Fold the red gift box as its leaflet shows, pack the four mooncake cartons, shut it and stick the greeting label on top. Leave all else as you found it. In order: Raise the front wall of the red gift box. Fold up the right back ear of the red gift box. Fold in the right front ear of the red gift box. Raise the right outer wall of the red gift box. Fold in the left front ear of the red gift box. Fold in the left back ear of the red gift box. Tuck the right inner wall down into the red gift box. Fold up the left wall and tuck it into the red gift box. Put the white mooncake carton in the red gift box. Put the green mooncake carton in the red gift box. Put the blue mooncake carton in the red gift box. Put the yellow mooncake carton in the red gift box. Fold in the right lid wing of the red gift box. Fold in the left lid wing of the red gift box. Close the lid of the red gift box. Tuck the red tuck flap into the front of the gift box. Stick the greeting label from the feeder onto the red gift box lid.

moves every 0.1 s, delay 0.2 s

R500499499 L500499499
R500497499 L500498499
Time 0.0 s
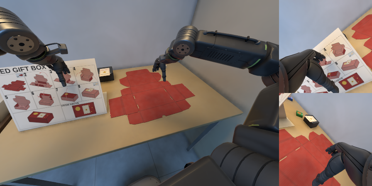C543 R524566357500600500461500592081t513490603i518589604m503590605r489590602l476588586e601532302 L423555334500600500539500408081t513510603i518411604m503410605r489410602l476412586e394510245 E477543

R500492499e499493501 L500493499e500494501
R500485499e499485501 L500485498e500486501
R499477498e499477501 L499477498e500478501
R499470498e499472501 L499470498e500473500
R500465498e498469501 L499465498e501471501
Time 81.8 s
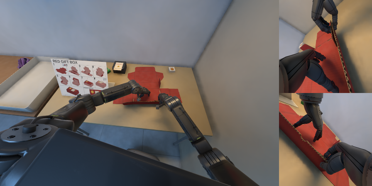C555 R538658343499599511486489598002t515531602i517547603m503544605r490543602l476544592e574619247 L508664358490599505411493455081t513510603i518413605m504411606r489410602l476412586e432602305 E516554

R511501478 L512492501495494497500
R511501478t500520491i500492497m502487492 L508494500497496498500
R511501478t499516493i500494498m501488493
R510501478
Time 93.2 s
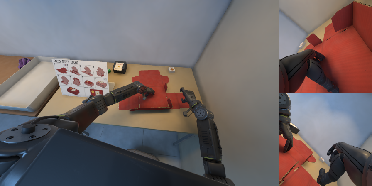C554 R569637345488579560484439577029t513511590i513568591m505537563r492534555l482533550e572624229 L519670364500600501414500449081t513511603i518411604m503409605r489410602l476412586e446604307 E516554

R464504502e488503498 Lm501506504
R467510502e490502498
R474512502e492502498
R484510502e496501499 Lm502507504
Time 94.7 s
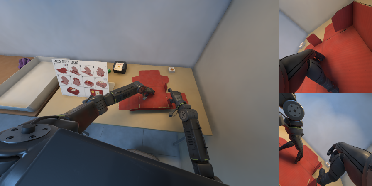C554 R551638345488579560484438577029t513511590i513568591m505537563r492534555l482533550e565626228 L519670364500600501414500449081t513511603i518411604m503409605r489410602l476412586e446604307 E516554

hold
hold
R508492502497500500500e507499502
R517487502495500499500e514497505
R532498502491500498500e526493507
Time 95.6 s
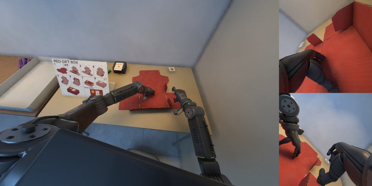C554 R559638345490584554483445582029t513511590i513568591m505537563r492534555l482533550e572624230 L519670364500600501414500449081t513511603i518411604m503409605r489410602l476412586e446604307 E516554

R558543501483500497500
R558543501483500497500
R556543500483500496500
R546544500486500497500 Lm502510504
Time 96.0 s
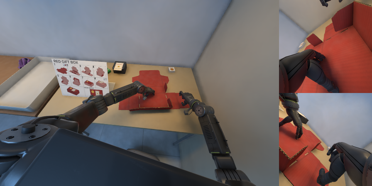C554 R577651344492592537481462590029t513511590i513568591m505537563r492534555l482533550e585618234 L519670364500600501414500449081t513511603i518411604m503410605r489410602l476412586e446604307 E516554

R533543501490500498500
R520532501
R509519501 Lm502509504
R503508501499500499500
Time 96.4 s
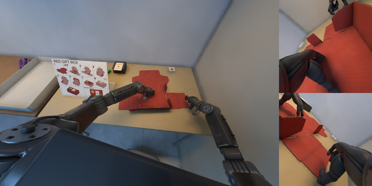C554 R592665343494597522480477595029t513511590i513568591m505537563r492534555l482533550e591613241 L519670364500600501414500449081t513511603i518411604m503410605r489410602l476412586e445604307 E516554

R501503502
hold
hold
R499509500499500500500
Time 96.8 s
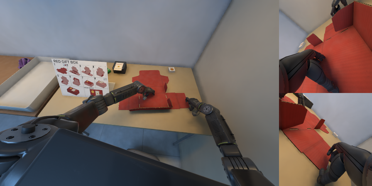C554 R595670343495598520479479596029t513511590i513568591m505537563r492534555l482533550e591613243 L519670364500600501414500449081t513511603i518411604m503410605r489410602l476412586e446604307 E516554

R498516499498501499500
R498516501
R498510506
R499506509499500500500
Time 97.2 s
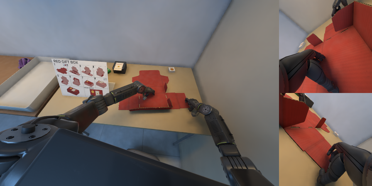C554 R594672343496598519480480596029t513511590i513568591m505537563r492534555l482533550e590613244 L519670364500600501414500449081t513511603i518411604m503410605r489410602l476412586e446604307 E516554

R500505510500500501500
R500500508506500502500
R500494504513500503500
R500488502519500504500 Lm503510504
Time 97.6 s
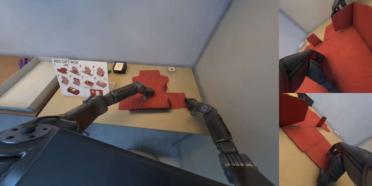C554 R594673345496598519480481596029t513511590i513568591m505537563r492534555l482533550e589613247 L519670364500600501414500449081t513511603i518411604m503409605r489410602l476412586e446604307 E516554

R499483501522500505500t500501500
R499481501522500505500
R498481501522500505500t500502500
R498482502521500504500
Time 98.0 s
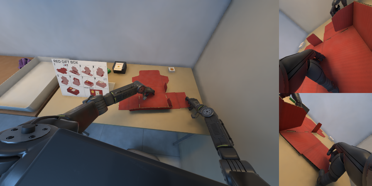C554 R593668345492592537481462590030t513509591i513568591m505537563r492534555l482533550e588615241 L519670364500600501414500449081t513511603i518411604m503410605r489410602l476412586e445604307 E516554

R497481503519501504500t500503499
R496481504513501503500
R493479505t501504499
R488473506t501503499
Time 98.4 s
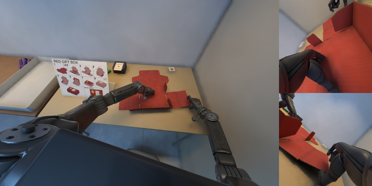C554 R593662345488582556483442580030t512510591i513568591m505537563r492534555l482533550e584619236 L519670364499600501414500449081t513511603i518411604m503410605r489410602l476412586e446604307 E516554

R482467506t501503499
R475464506 Lm504511504
R470463505t501502499
R465466505e497503493
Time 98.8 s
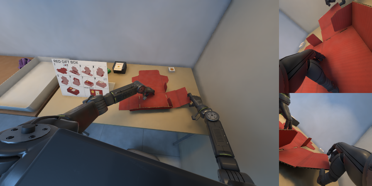C554 R589653346488580559484439578028t513511590i513568591m505537563r492534555l482533550e585619233 L519670364500600501414500449081t513511603i518411604m502409605r489410602l476412586e446604307 E516554

R462469503e482510495
R460474502t501500500e471515497 Lm504511504
R459478502e465515499
R458483501t501499500e461515500 Lm504512504
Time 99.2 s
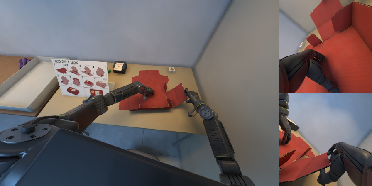C554 R578641346487579560484439577027t512513590i513568591m505537562r492534555l482533550e586618230 L519670364500600501414500449081t513511603i518411604m503409605r489410602l476412586e445604307 E516554

R457487501500500500500t501499500e460513500
R459494500t501499500
R463500500t501499500e471508499
R466507500t501499500e480505498
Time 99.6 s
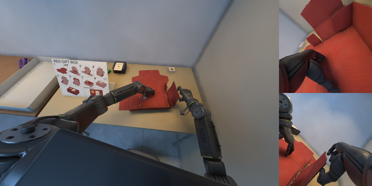C554 R564636346487579560484439577028t513512590i513568591m505537563r492534555l482533550e574623230 L519670364500600501414500449081t513511603i518411604m503409605r489410602l476412586e446604307 E516554

R469512501e487503497
R478511501t501498500e493502498
Lm504513504
hold
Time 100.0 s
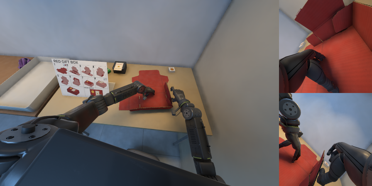C554 R553637346488579560484439577028t513512590i513568591m505537563r492534555l482533550e566626229 L519670364500600501414500449081t513511603i518411604m503409605r489410602l476412586e446604307 E516554

hold
hold
hold
hold
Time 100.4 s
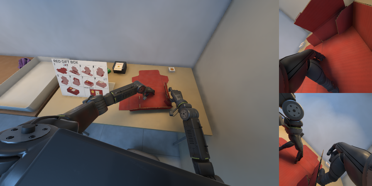C554 R551638346488579560484439577029t513511590i513568591m505537563r492534555l482533550e565626229 L519670364500600501414500449081t513511603i518411604m503410605r489410602l476412586e446604307 E516554

R514499504500499500500
R528497506 Lm503514504
R540497506500499500500
R545499504t500499500
R543500499497500500500
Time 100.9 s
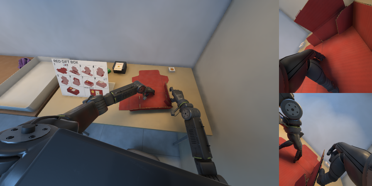C554 R554638346487579560483439577029t514511591i513568591m505537563r492534555l482533550e569625229 L519670364500600501414500449081t513511603i518411604m503409605r489410602l476412586e446604307 E516554

R539501492493500499500
R533499484489500498500
R527496478487500497500t500501500
R519487476488500497500
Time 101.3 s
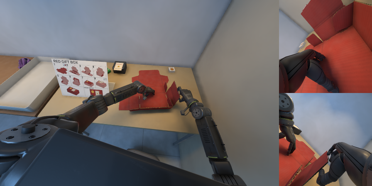C554 R567637345487581558483441579030t513510591i513568591m505537563r492534555l482533550e582620229 L519670364500600501414500449081t513511603i518411604m503410605r489410602l476412586e445604307 E516554

R511478479491500498500
R505481486
R502488494
hold
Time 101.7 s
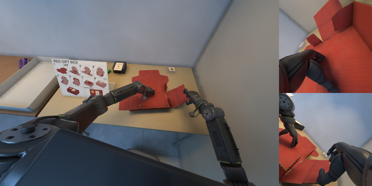C554 R575634338489588547481452585029t513511591i513568591m505537563r492534555l482533550e587618225 L519670364500600501414500449081t513511603i518411604m503410605r489410602l476412586e446604307 E516554

hold
Lm504514505
hold
hold
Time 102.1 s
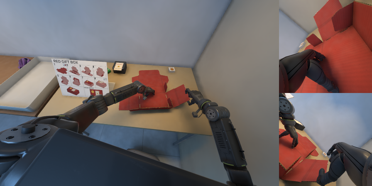C554 R575630336490588545481453586029t513511591i513568591m505537563r492534555l482533550e589617224 L519670364500600501414500449081t513511603i518411604m503410605r489410602l476412586e446604307 E516554

hold
R500501502 Lm504515504
hold
hold
Lm503515503
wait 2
R500501501t500500501i500501502
Rt501497506i500505508m500500509r500499504l501500501
Rt501490512i501513513m499508527r499501521l501498512
Rt501483512i503517511m498532540r498522542l499508532
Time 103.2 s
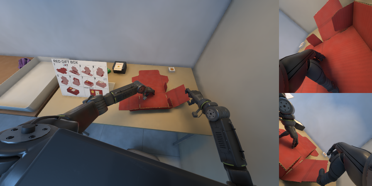C554 R575630335490588545481453586029t513511591i513569592m505537563r492534555l482533550e589617224 L519670364500600501414500449081t513511603i518411604m503410605r489410602l476412586e446604307 E516554

Rt499482506i504513505m498550532r498546542l494535539
Rt500488501m499545516r499554525l493553525
Rt498495499i502502499r500532507l495542507 Lm504514504
Rr500515499l499522496
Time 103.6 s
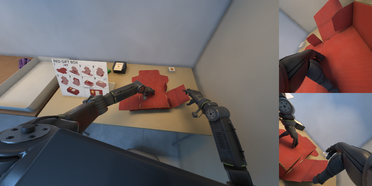C554 R575630335490588545481453586075t514493604i516587605m503573605r490562602l479550589e589617224 L519670364500600501414500449081t513511603i518411604m503410605r489410602l476412586e446604307 E516554

Rr500507499l500510495
R493504506498497498500 L496511495t500495501i500505501m501510501r500505500l500504502
R481509512494491496500l500505497 L496498495t500489501i500511501m500513501r500511500l500508504e500492507
R469513519490486494500r500501499e498498534 L497479495t500488501i500512501r500512500l500508504
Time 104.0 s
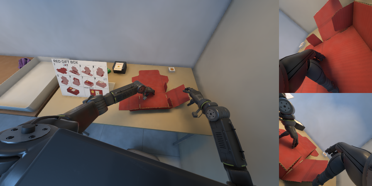C554 R575630335490589545481453586081t512490603i517585605m503589606r490588603l476584588e589617224 L519670364500600501414500449081t513510603i518411604m503410605r489410602l476412586e446604307 E516554

R461515521488483493500 L498457497t500487500i500512500m501515501r500512500l500506503
R457515520487482492500 L495443494498498503500t499488500i500511500m500512500r500512500l501507503
R456514518487482491500 L488442487501494500500t499489500i500511500m500512500r500511500l501509502
R456515519487482491500 L480454478503488499500t500494500i500505500m500507500r500505500l500510501
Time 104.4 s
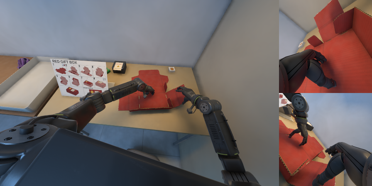C555 R565635339490593534465465587081t512490603i517586605m503589606r490590602l477585587e587616230 L518662361495600497414494450059t513496605i518426605m503423605r490425602l476421590e442601307 E516554

R456516520487482492500 L473470471504483497500t500496500i500504500m500505500r500504500l500504500
R457516521487481492500 L469483466505479497500t500497500m500501500l500503500
R457516521487481492500 L467491463506478496500t501488498i500507499m500503499
R457516521487481492500 L467493462507477496500t500498500i500502500m500501500l500502500
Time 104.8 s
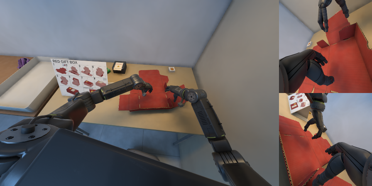C555 R551641346494598518445482582081t512490603i517586605m503589606r490590602l477586587e584614247 L512649355497600500421497438042t513488605i518434605m503433605r490433602l477431592e431600306 E516554

R456517521487482492500e471475555 L468495461507477496500t500502500i500499500m500501500
R462523518489484493500e472475548 L470496460507477495500
R473535512492489494500e473482534 L471497459507477495500
R485545506496493496500 L473499457508477496500
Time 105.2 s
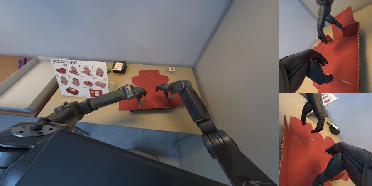C555 R537647353500600502428499569081t512490603i517586605m503589606r490590602l477586587e577608264 L502647343500600507439506421037t513484604i518436605m503434605r490434602l477433592e418604295 E516554

R494552502 L476501456508477496500t500501500
R499550499 L478504455508477496500
R502541498 L478506456507476496500
R502532497 L478510459507476495500e496516446
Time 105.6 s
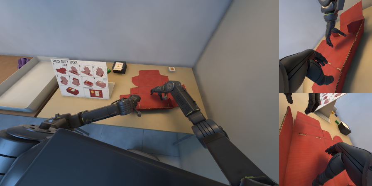C555 R532661355505600496422506563081t512490603i517586605m503589606r490590602l477586587e568604273 L493647330502599516462516409039t512486604i518435605m503434605r490434602l477433592e411608282 E516554

R502525496 L477516463508476495500e501517437
R503519496m500501500 L480516470507481497500e503514441
L486513482504487499500
L493507493
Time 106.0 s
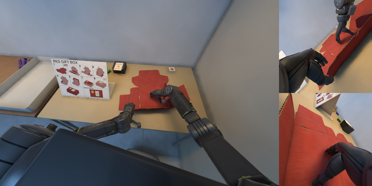C555 R532669356504600498422504563081t512490603i517586605m504588605r490590602l477587587e564604275 L487650320503597523484523404039t512487604i518435605m503434605r490434602l477433592e409614266 E516554

Ri500503499 L497503500501497500500
Rm500499503
Rm500499504
hold
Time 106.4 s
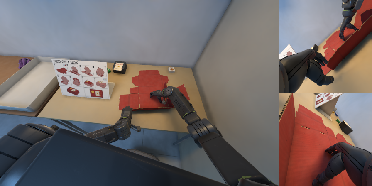C554 R532670357502600501422501563081t512490603i518588605m504591603r490590602l477587586e564605275 L483653316501596527495527404039t512487604i518435605m503434605r490434602l477433592e409616258 E516554

Ri501501500
Rm500499504
Ri500499500m500498504 L500501503
Rm500498504 L500502505
Rm500499504
Rm499499504
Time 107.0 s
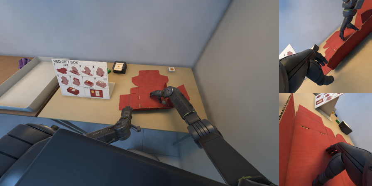C554 R532670357501600501422500563081t512490603i518589604m504590604r490590602l477587586e564605275 L483653316501596527495528404039t512487604i518435605m503434605r490434602l477433592e409616257 E516554

R501515497m499499504
Rm499499504
hold
hold
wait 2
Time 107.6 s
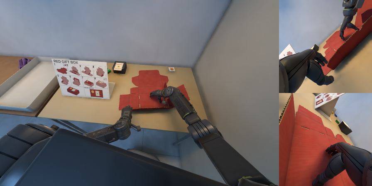C554 R532670357501600502422499563081t512490603i518589604m503590606r490590602l477587586e564605275 L483653317501596528495528404039t512487604i518435605m503434605r490434602l477433592e410616258 E516554

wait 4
L501515503e506504488
Rm499499502 L501528504e509506484
L499533509
L497528516
L497515526
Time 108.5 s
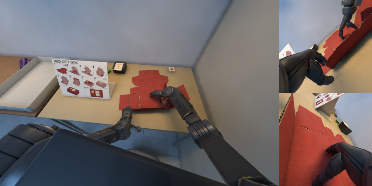C554 R532670357501600502422499563081t512490603i518589604m503590606r490590602l477587586e564605275 L483657317501596528495528404039t512487604i518435605m503434605r490434602l477433592e411617256 E516554

L498506534
L505496540
Rm500498502 L512492539498500500500
L521491533495500500500
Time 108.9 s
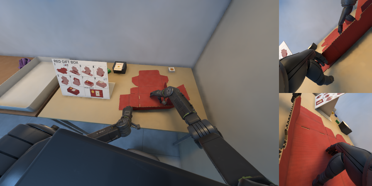C554 R532670357501600502422499563081t512490603i518589604m503590605r490590602l477587586e564605275 L483663323501596528495528404039t512487604i518435605m503435605r490434602l477433592e413618257 E516554

L528490525491500500500
L533490514487500500500
Rm500499503 L535490504484500500500
L526493499487501500500i501498500
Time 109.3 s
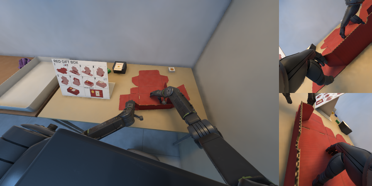C554 R532670357501600502422500563081t512490603i518589604m503590604r490590602l477587586e564605275 L488660334501597523496523403039t512487604i517436605m503435605r490434602l477433592e420620265 E516554

L515496499492501500500
Rm500499504 L506499500
Rm499499504
L501501502499500500500
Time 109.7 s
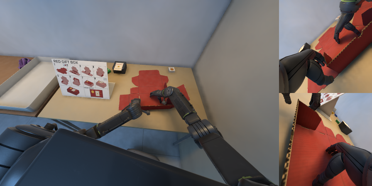C554 R532670357501600502422500563081t512490603i518589604m504590604r490590602l477587586e564605275 L497657333501600510495510401039t512487604i518435605m503434605r490434602l477433592e428622270 E516554

hold
hold
hold
hold
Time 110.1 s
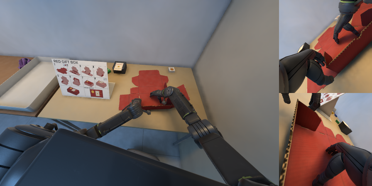C554 R532670357501600502422500563081t512490603i518589604m503590605r490590602l477587586e564605275 L497657333501600508495508400040t512487604i518434605m503434605r490434602l477433592e429622270 E516554

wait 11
Li500500501
hold
hold
Li500501500
Rm499499502 Li500501499
hold
hold
hold
hold
Li501499500
Rm499498503
L505502503t500495500i500505500m500505500r500505500l500504500e508503496
L515503504i500505500e521507493
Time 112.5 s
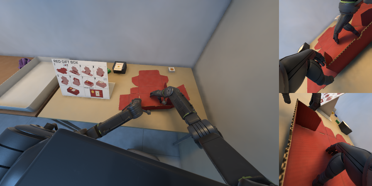C554 R532670357501600502422500563081t512490603i518589604m503590605r490590602l477587586e564605275 L497657333501600508495508400039t512487604i517435605m503434605r490434602l477433592e429622270 E516554

L522503504m500505500r500505500l500504500e529509491
L521504503t500496500i500505500m500505500r500505500l500504500e528508491
L517504502t500496500i500502500m500505500r500505500l500504500e522506492
Rm499498504 L512504501i500499500m500505500r500505500l500504500
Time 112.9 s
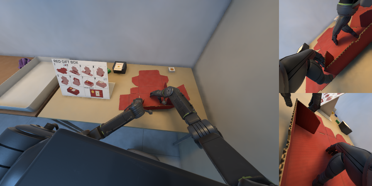C554 R532670357501600502422500563081t512490603i518589604m503590605r490590602l477587586e564605275 L501657334501600508495508400030t513482604i517440605m503439605r490439602l477436592e434624268 E516554

L509504501t500496500m500505500r500505500l500505500
L507503502t500501500m500505500r500505500l500505500
L506503502m500505500r500505500l500505500
L505503503m500505500r500506500l500506500
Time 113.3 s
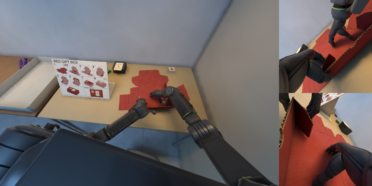C554 R532670357501600502422500563081t512490603i518589604m503590605r490590602l477587586e564605275 L505658334501600508495508400024t512479604i517439605m503445605r490445602l477441592e440625267 E516554

L504502503m500505500r500506500l500506500
L503502503m500503500r500506500l500506500
L503502503t501490498i500505499m500501499r500498500l500499500
Lt502482496i500508499m500502498
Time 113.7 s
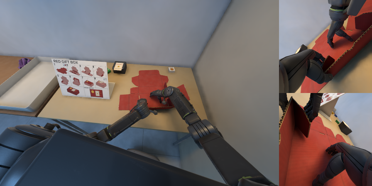C554 R532670357501600502422499563081t512490603i518589604m503590606r490590602l477587586e564605275 L507659334501600508495508400024t512481604i517439605m503451605r490452602l477449592e442626267 E516554

Lm500503498
Rm499499502 Lt502486496i500507498m501507497r500499500l500501500
Lt501495498i500503499r500501500
Lt500495499i500503499m501508497r500503500l500503500
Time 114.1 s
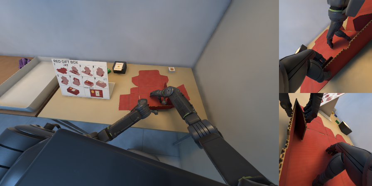C554 R532670357501600502422499563081t512490603i518589604m503590606r490590602l477587586e564605275 L508659334501600508495508400010t513471603i517445604m503451605r490450602l477448592e442626267 E516554

Lm500507498
Rm499498503 Li500502500l500502500
Lt501493498i500502500r500502500
Li500502500m500507497l501502500
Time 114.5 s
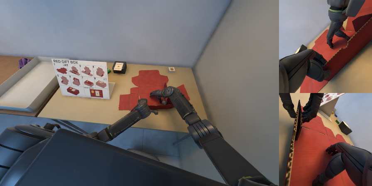C554 R532670357501600502422499563081t512490603i518589604m503590605r490590602l477587586e564605275 L508659334501600508495508400005t513469603i517449603m504454605r490453603l476451592e442626267 E516554

Lt501492498i500503500m500508497r500502500
Lt501495499i500502500m500505498r500501500l500501500
L499500503t500499500i500499500m501500500r500499500l499499500
L499496504t500501500i500498500m500498500r500498500l499498500
L499487505t500501500i500497500m500498500r500497500l500497500
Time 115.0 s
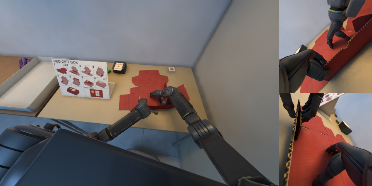C554 R532670357501600502422499563081t512490603i518589604m503590605r490590602l477587586e564605275 L508659334501600508495508400004t513470603i517451604m503455605r490455603l477453592e442626267 E516554

L499477505t500502499i500497500m500498499r500496500l500496500e508501497
L498471505i500497500m500497500r500496500l500496500e520504483
L487474504501501500500t500508500i500490501m500489500r500490500l500489500e517505474
L469483503503502501500t500516500i500483501m500486500r500486500l500484500e494503474
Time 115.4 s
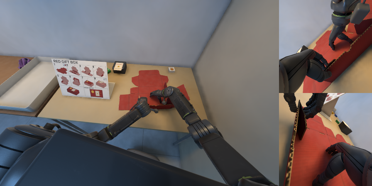C554 R532670357501600502422499563081t512490603i518589604m503590605r490590602l477587586e564605275 L508654335501600508495508400012t513474604i517447604m503452605r490451602l476449592e443626267 E516554

L453492503504503501500t500520501i500480501m500483500r500483500l500481500
L443497502505504500500t500513500i500488500m500486500l500488500
Rm499497503 L448499502505504500500t500506500i500496500m500489500r500490499l501495500
L466500502i500501500l501497499
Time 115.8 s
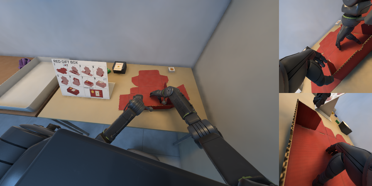C554 R532670357501600502422499563081t512490603i518589604m503590605r490590602l477587586e564605275 L498648335501599511493512401045t513490604i517428605m503436605r489435603l476430593e442627260 E516554

Lr500496500
hold
L499502502
hold
